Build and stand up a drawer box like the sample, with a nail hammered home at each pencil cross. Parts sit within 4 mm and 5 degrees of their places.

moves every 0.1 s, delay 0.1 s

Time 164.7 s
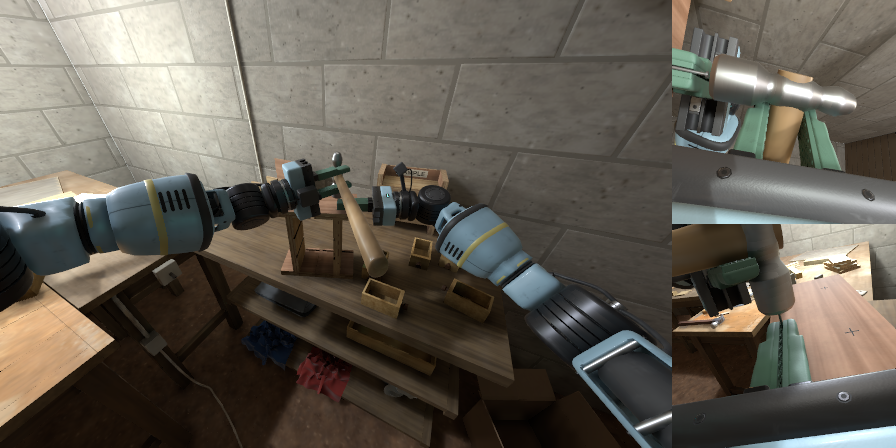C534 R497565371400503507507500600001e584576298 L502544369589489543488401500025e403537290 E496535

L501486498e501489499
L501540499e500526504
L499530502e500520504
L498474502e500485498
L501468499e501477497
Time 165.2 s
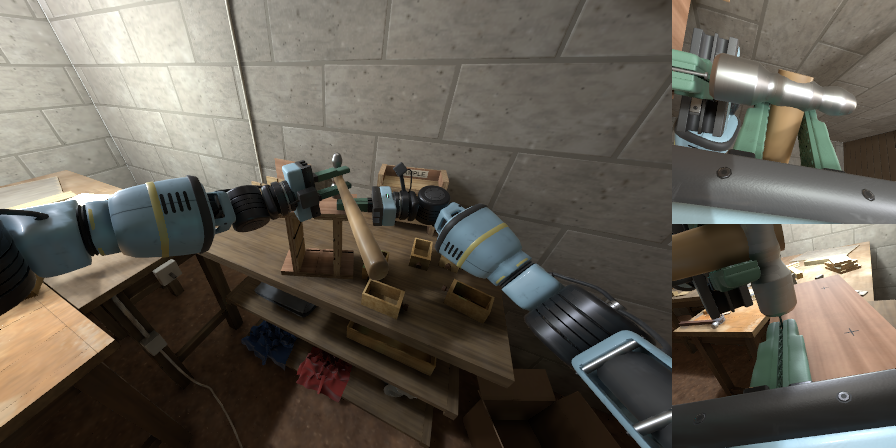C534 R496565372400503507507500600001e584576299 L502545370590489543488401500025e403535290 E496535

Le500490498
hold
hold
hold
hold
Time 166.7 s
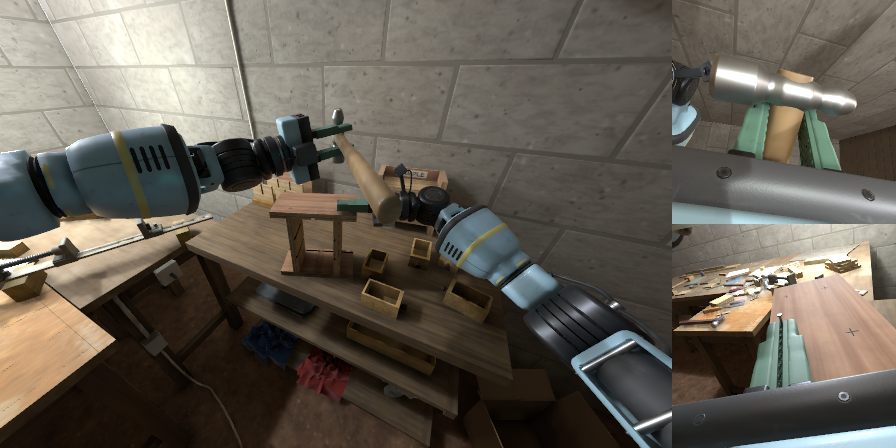C534 R496566372400503507507500600001e583576300 L503538370590489543489401499025e402533290 E496534

L497551504e499537505
L501472499e500481498
L503464499
L502477499
hold
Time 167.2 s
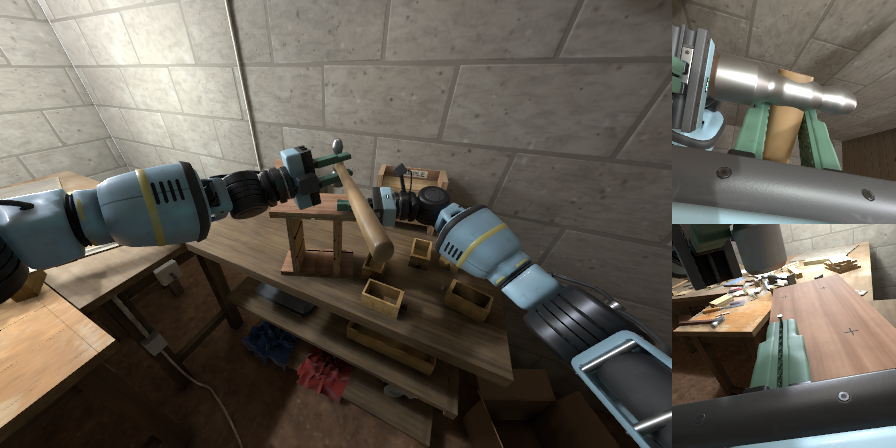C534 R496566372400503507507500600001e584576299 L503543370590489543488401499025e402536290 E496534

hold
hold
R500500500500500500500
R500500500
hold
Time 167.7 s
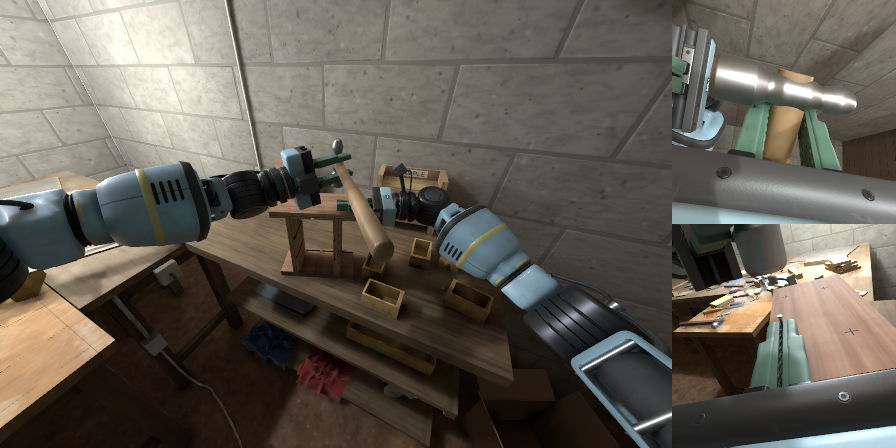C534 R496566372400503507507500600001e584576299 L503542369590489543488401499025e402536290 E496535

hold
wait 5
R500500500500500500512
hold
hold
hold
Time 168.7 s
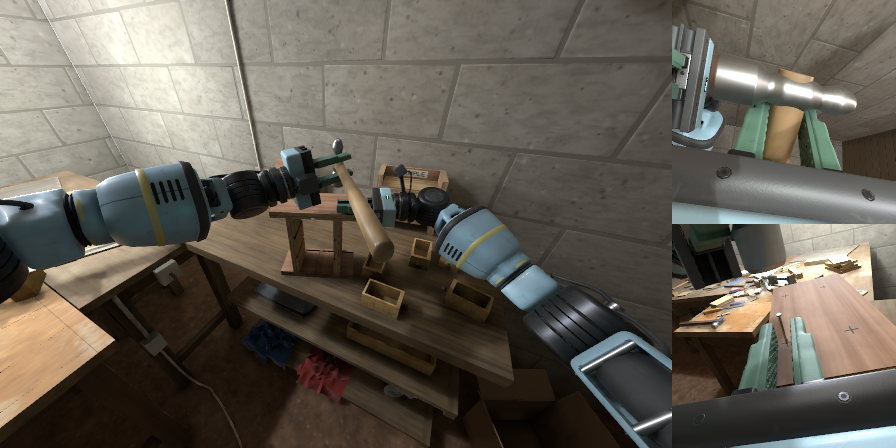C534 R496566372400503507507500600013e584576299 L503542369590489543488401499025e402536290 E496535

hold
hold
R506499500500500499500
R511498501500500498500
R509498508500500497500
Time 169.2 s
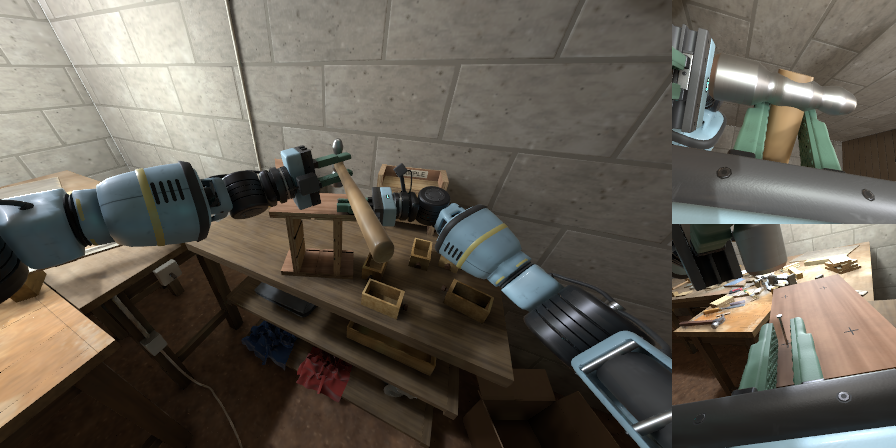C534 R498566372400504507507500600013e585576299 L503542369590488543488401499025e402536290 E496535

R503499517500500495500
R497499522500500494500
R494500520499500494500
R496504513499500496500
R498507507500501497500
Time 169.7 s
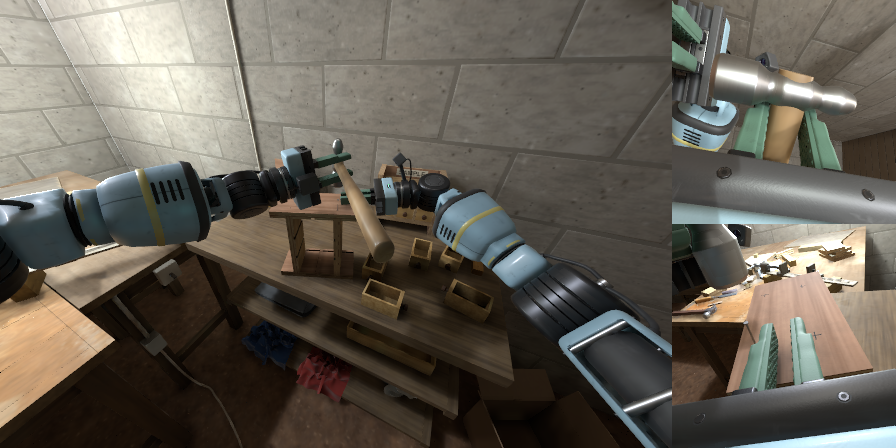C534 R498566381401513507507500600013e575567304 L503542369590488543488401499025e402536290 E496535

R500507503
R500504501
R500506500500500500500
R500507500
R500509500
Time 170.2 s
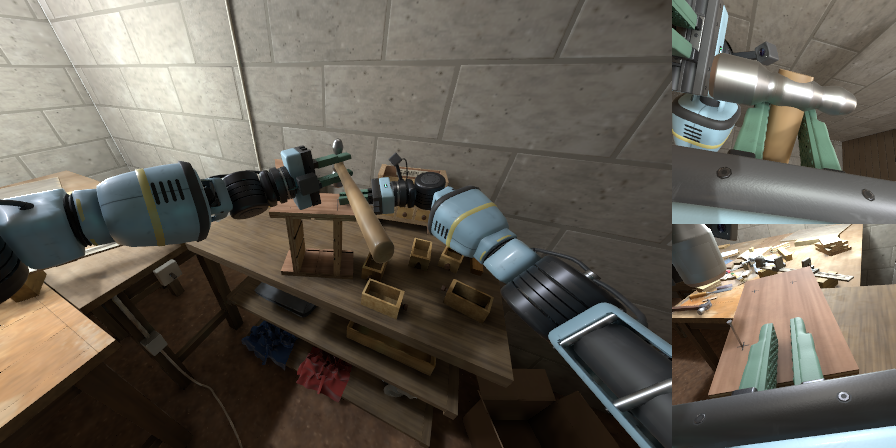C534 R498567382401513508508499600013e574567304 L503542370590488543488401499025e402536290 E496535

R500510500
hold
hold
R500513500
R500515500
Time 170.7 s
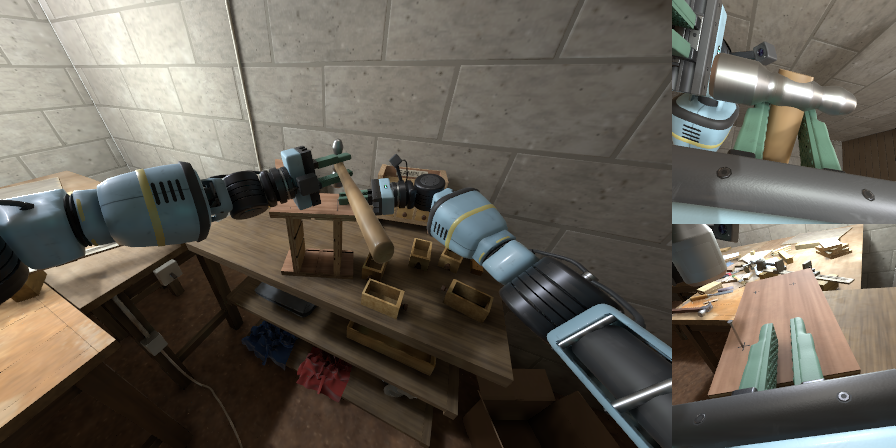C534 R498567382401512508508499600013e573567304 L503542370590488543488401499025e402536290 E496535

hold
R501515501
hold
hold
L499463502495500499500
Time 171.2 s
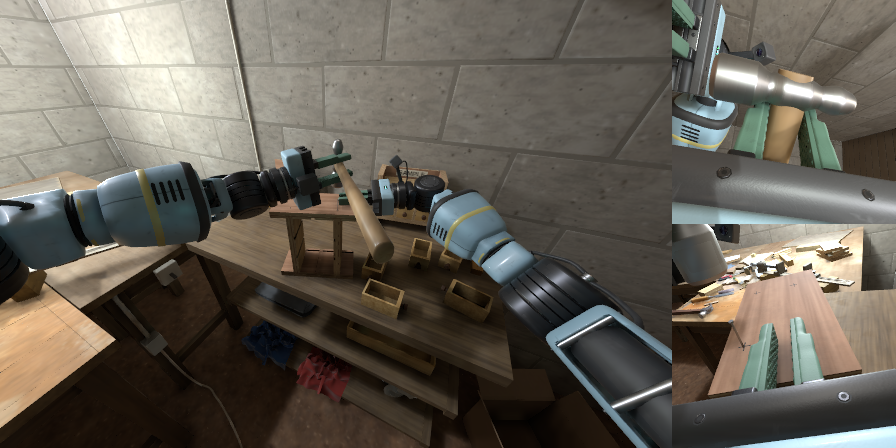C534 R498567382401511508507499600013e573568305 L503542370590488543488401499025e402536290 E496535

L498441503492500498500
L499497502495500499500e501490499
L500584503
L498587505
L498492504499500499500
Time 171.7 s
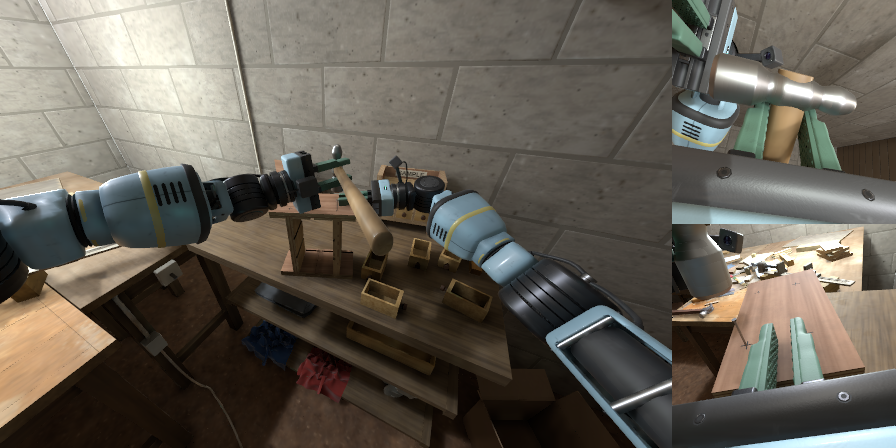C534 R498567382401510508507499600013e574568304 L502551370589488544485401505026e402542291 E496535

Re500502499 L501414500e506432490
L503437498
L502541500
L498605506e496573512
L496537506e496531503
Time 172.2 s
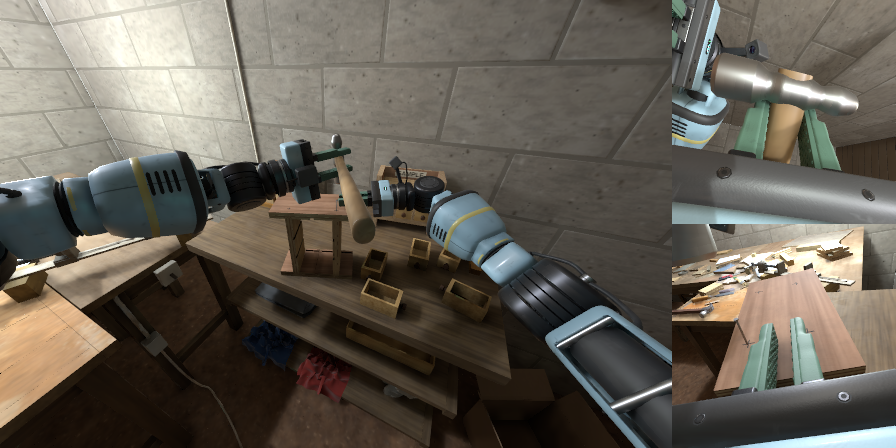C534 R498567382401511508507499600013e574568304 L502552370589488543484401504026e403541290 E496535

L500438501e500460494
L503412498
L502487499
L499580504e496556508
L497586507
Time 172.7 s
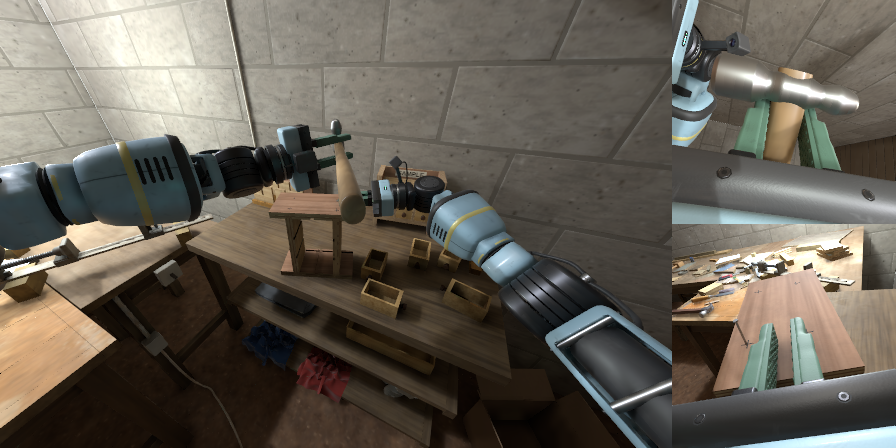C534 R498567382401511507507499600013e573568305 L502546370589491544487401506025e401538291 E496534

L498493503
Re500502499 L502418499e503435491
L503431498
L501529501
L498603506
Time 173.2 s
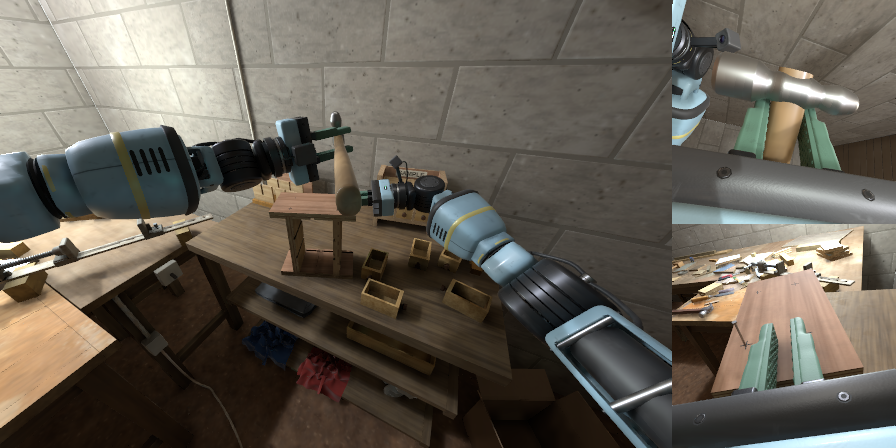C534 R498567383401511507507499600013e573568305 L502538370589491544487401506025e402533291 E496534

L497553506e498537504
L500453501e501465496
Re501501499 L502409499e504428490
L502468499e501474496
L500566502e497547507
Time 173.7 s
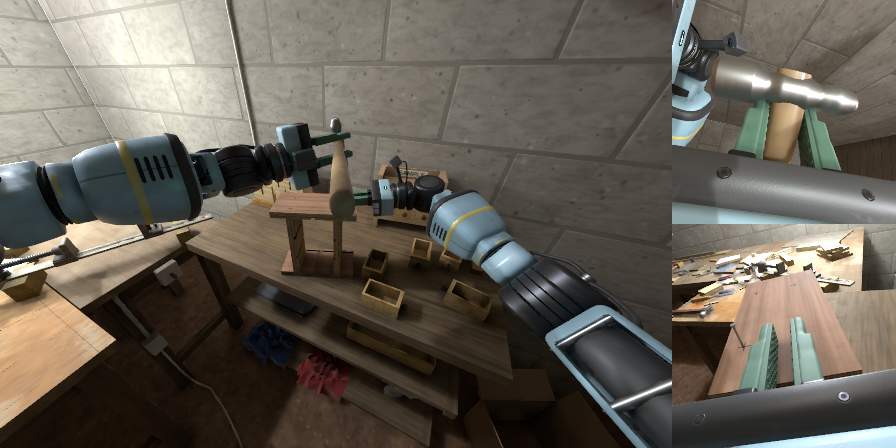C534 R498567382401511507507499600013e573568305 L502531370589491544487401506025e402527289 E496534

L498598506e497570509
L497524504e499519502
L500470500e500474498
L503467499e501473498
Le501489499
